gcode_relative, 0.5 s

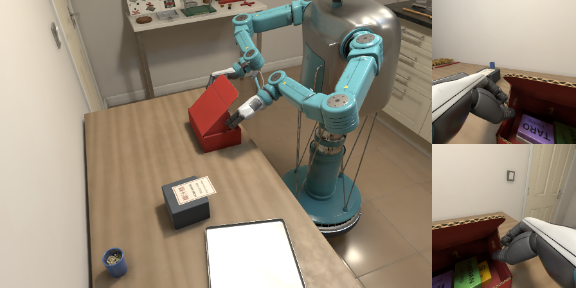R 563 23 105, 48 47 -74, 79 -59 13, 6, tips 19 35 126, 21 58 127, 4 52 124. L 529 229 106, 61 -29 -74, -55 -82 -13, 4, tips 18 -32 125, 21 -54 126, 4 -47 124. Base. Camera 683 1171 769, -8 -78 -62, -99 15 -6

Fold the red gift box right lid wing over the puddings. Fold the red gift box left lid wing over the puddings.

T1 G91 G1 X0.0 Y0.0 Z0.0 A0.0 B0.0 C0.0 S29.0
T1 M100 (thumb) -2.5 -11.2 -1.2
T1 M100 (index) -1.0 15.3 -1.8
T1 M100 (middle) 0.0 15.1 0.7
T2 G91 G1 X0.0 Y0.0 Z0.0 A0.0 B0.0 C0.0 S0.0
T2 M100 (thumb) 0.5 2.2 0.9
T2 M100 (index) 0.1 -1.0 0.1
T2 M100 (middle) 0.0 -1.0 0.3
